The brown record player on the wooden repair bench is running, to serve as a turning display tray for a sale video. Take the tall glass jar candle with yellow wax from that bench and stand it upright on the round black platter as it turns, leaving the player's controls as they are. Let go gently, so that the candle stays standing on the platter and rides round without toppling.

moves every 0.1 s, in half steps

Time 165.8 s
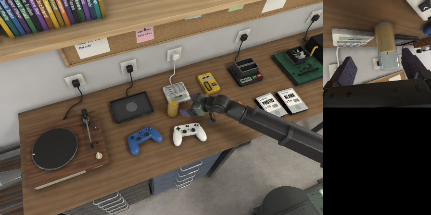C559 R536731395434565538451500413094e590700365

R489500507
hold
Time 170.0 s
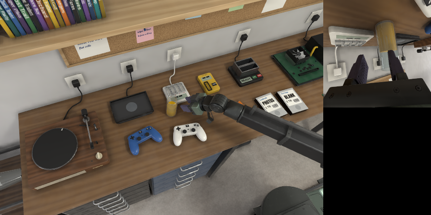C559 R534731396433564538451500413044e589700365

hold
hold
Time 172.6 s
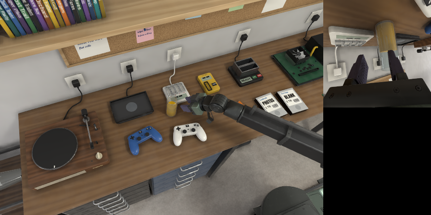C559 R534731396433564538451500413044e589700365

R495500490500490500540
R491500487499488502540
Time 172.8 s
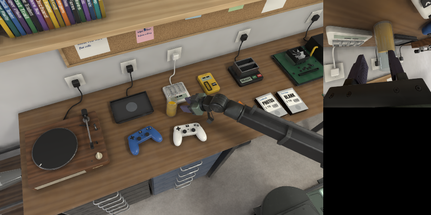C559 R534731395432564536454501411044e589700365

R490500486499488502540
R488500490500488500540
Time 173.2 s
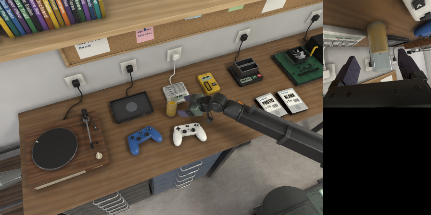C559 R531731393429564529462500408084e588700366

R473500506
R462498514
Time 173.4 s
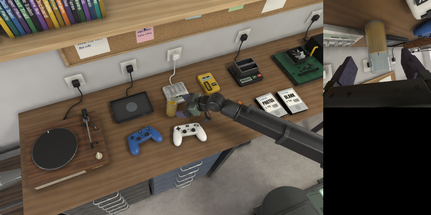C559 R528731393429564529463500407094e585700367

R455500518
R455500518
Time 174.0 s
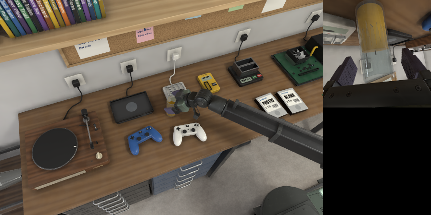C559 R516731398429564529463500407094e573700372

R498500499
R498498499500500500460
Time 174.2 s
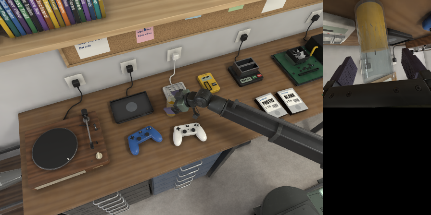C559 R516731398429564529463500407094e572700372

R498500499500500500460
R500500500500500500460
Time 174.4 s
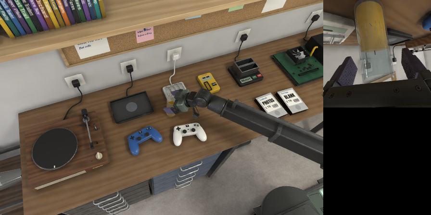C559 R515731398429564529463500407094e572700372

hold
R500500500500500500460
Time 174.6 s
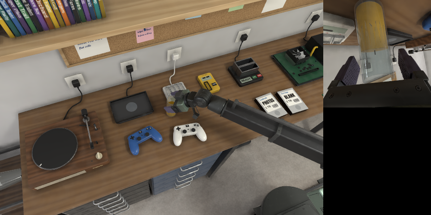C559 R515731398429564529463500407074e572700372

R500500500500500500470
hold
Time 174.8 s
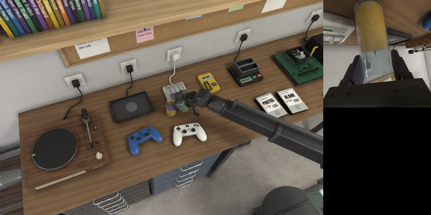C559 R515731398429564529463500407055e572700372

hold
hold
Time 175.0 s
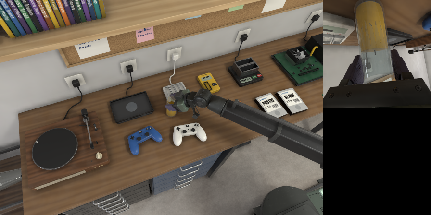C559 R515731398429564529463500407055e572700372

hold
hold
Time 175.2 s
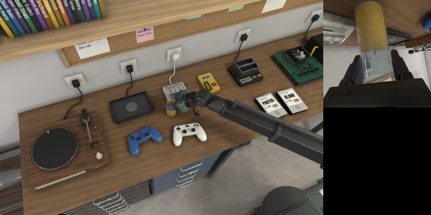C559 R515731398429564529463500407055e572700372

hold
hold
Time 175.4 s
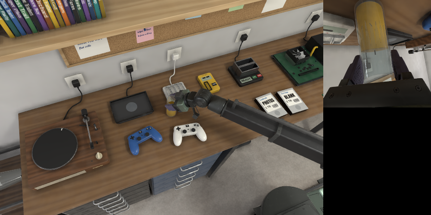C559 R515731398429564529463500407055e572700372

hold
hold
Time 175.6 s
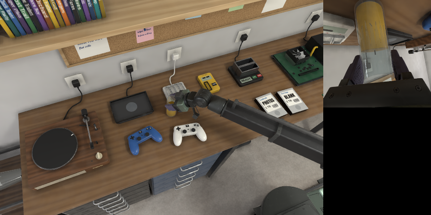C559 R515731398429564529463500407055e572700372

hold
R500494500e500492500
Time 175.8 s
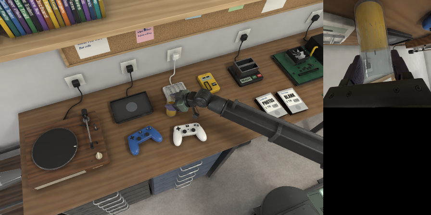C559 R515731398429564529463500407055e572700372

R500482500e500480500
R501466498e500468500
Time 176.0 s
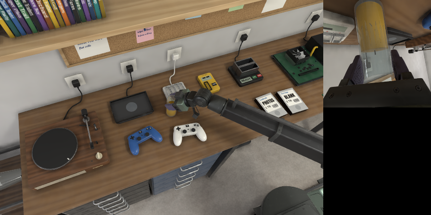C559 R515729398429564529463500407055e572698372

R502454499e504460499
R502444501e506456500
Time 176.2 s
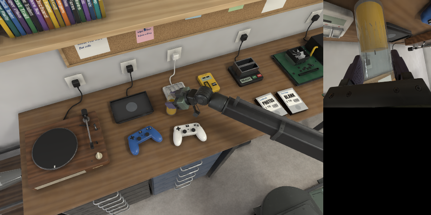C559 R516725398429564529463500407055e572693372

R500444500e504456499
R500446500e502458501
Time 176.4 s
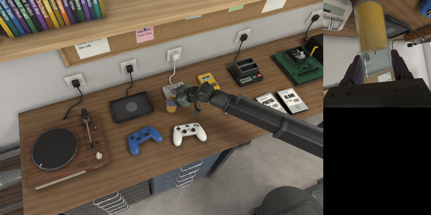C559 R516719398428563529463500407055e573688372

R500450500e502458501
R500450500e502458501
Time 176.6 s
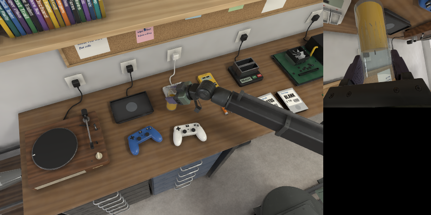C559 R515714398428563529463500407055e573683372

R501450498e502458501
R501448498e502458501
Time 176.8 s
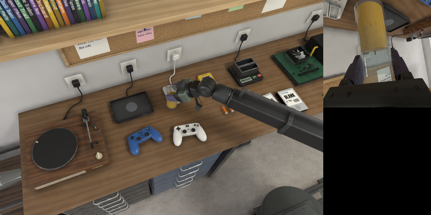C559 R515709398428563529463500407055e573678372

R500448500e502458501
R500450500e501458502
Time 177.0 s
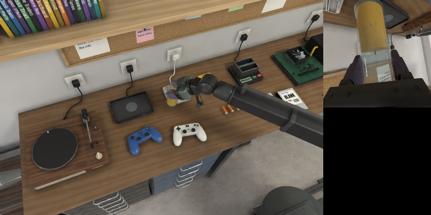C559 R515704398428562529463500407055e573673372

R502454501e499458502
R502464501e497458503
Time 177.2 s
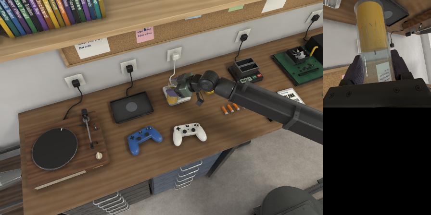C559 R516699398428563529463500407055e573668372

R500478500e497474503
hold
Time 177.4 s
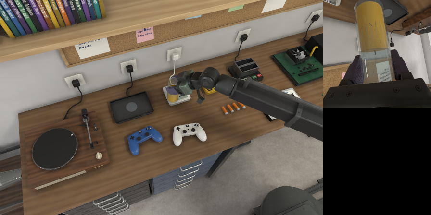C559 R516696398429564529463500407055e572665372

hold
hold
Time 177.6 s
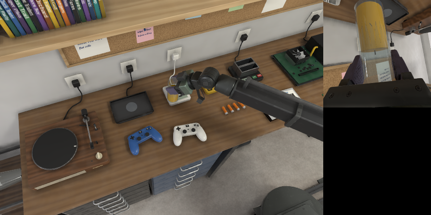C559 R515696398429564529463500407055e572665372

hold
hold
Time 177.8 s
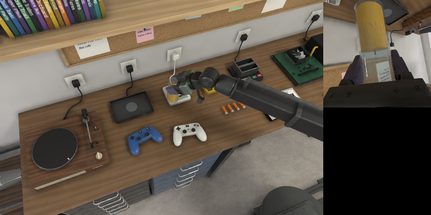C559 R515696398429564529463500407055e572665372

hold
hold
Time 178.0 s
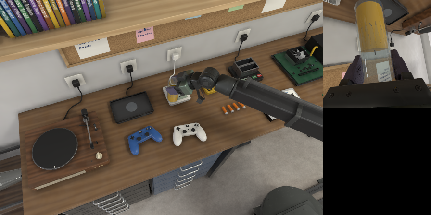C559 R515696398429564529463500407055e572665372

hold
hold
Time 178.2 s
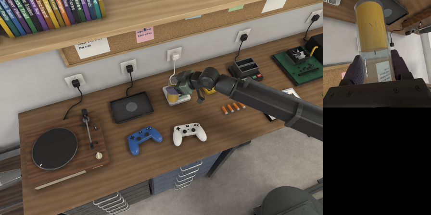C559 R515696398429564529463500407055e572665372

hold
hold
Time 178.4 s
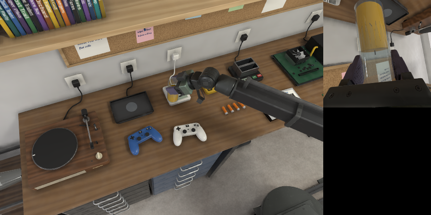C559 R515696398429564529463500407055e572665372

hold
hold
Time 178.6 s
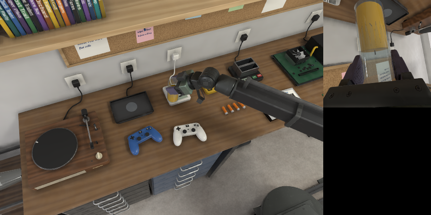C559 R515696398429564529463500407055e572665372

hold
hold
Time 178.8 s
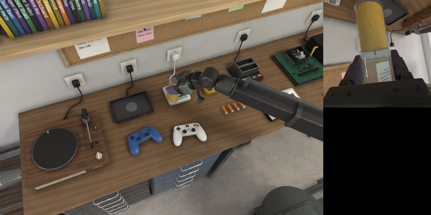C559 R515696398429564529463500407055e572665372

hold
hold
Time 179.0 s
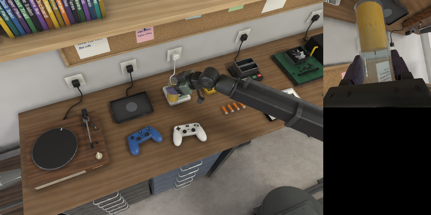C559 R515696398429564529463500407055e572665372

hold
hold
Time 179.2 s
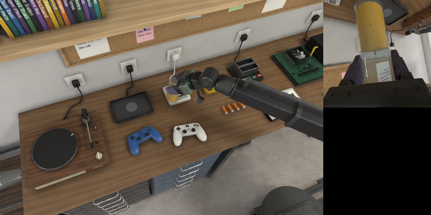C559 R515696398429564529463500407055e572665372

hold
hold
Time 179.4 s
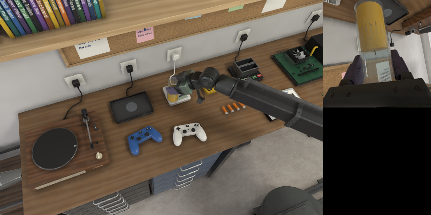C559 R515696398429564529463500407055e572665372

hold
hold
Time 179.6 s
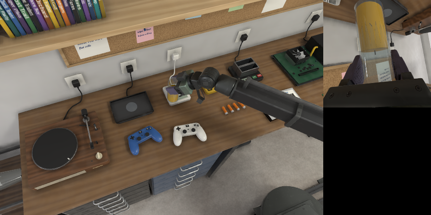C559 R515696398429564529463500407055e572665372

hold
hold
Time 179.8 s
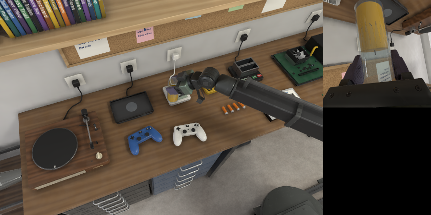C559 R515696398429564529463500407055e572665372

hold
hold
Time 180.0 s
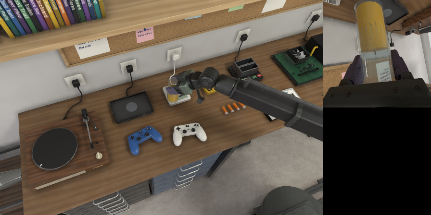C559 R515696398429564529463500407055e572665372

hold
hold
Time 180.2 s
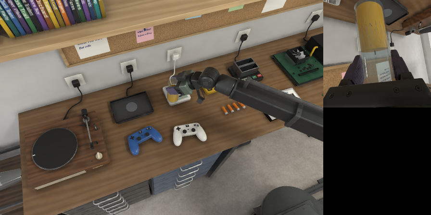C559 R515696398429564529463500407055e572665372

hold
B500503500
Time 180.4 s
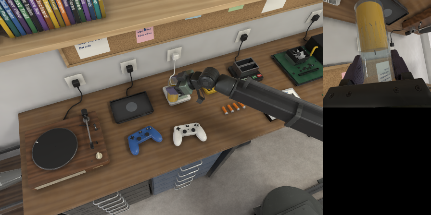C559 R515696398429564529463500407055e572665372

B500509500
B500518500
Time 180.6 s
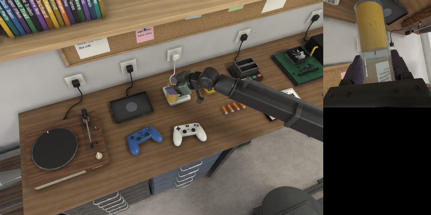C559 R514696398429564529463500407055e571665372

B500527500
B499535500
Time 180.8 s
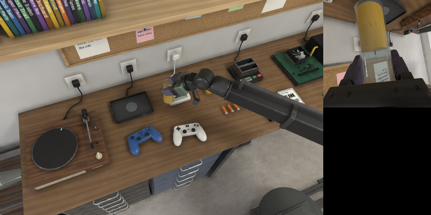C559 R509696396429564529463500407055e565665370

B499541500
B500548500
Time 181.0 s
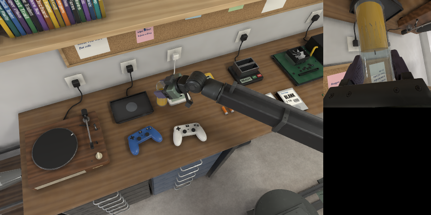C559 R500696392429564529463500407055e557665366

B500554500
B499559500
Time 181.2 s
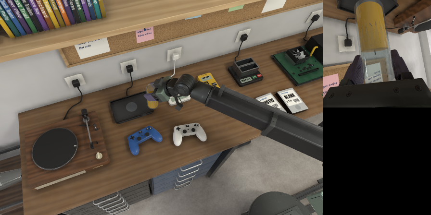C559 R489696388429564529463500407055e546665362

B499562500
B500565500
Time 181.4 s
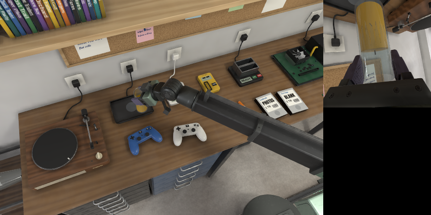C559 R476696383429564529463500407055e533665357

B499567500
B499568500
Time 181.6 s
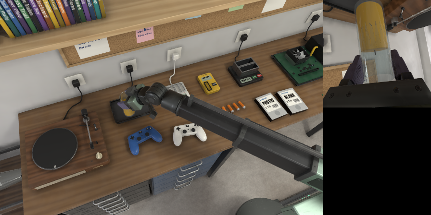C559 R462697378429564529463500407055e519665352

B500567500
B499566500
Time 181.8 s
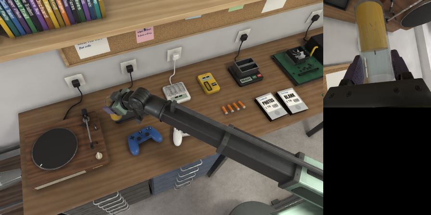C559 R451696373429564529463500407055e504665346

B499564500
B500561500
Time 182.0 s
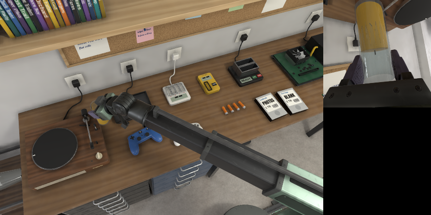C559 R434696367429564529463500407055e491665341

B499557500
B499551500
